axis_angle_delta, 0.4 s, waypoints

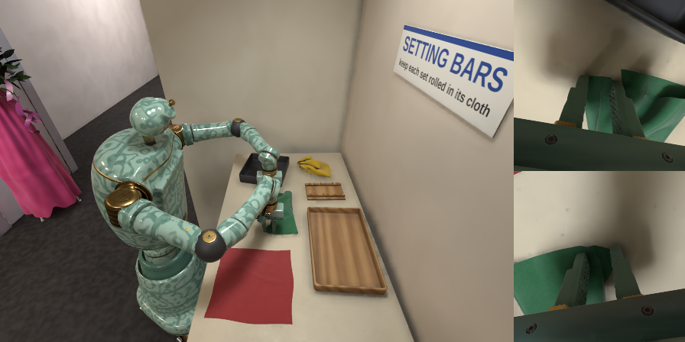R 550 -115 14, -1 -1 -100, -100 4 1, 25. L 551 97 15, -1 0 -100, 100 -2 -1, 25. Base. Camera 577 -816 786, -7 82 -57, 100 5 -5

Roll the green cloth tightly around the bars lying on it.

right position: 0.0 0.0 -0.4; rotation: -0.57 -0.82 0.04 0.1; gripper: 2.0
left position: 0.0 0.0 -0.5; rotation: 0.03 -0.40 -0.91 0.1; gripper: 2.0
base: 0.0 0.0 0.0
